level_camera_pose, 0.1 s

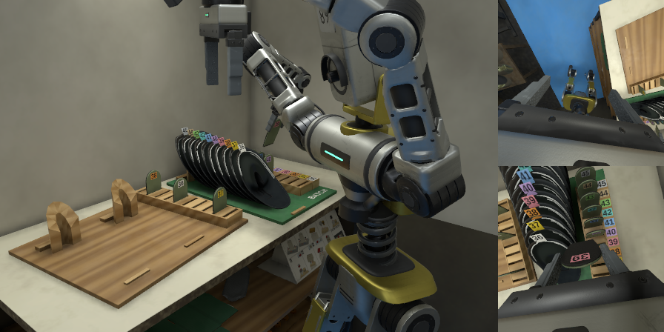R 101 365 1579, -37 89 28, 62 0 79, 70. L -44 96 736, 0 100 0, -36 0 93, 110. Base. Camera 628, 0 31 95, 100 -1 0
R525591645463589528562500579070 L489524434500600500464500593110 B500500500

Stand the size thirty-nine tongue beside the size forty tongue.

R531601650461587531563500578060
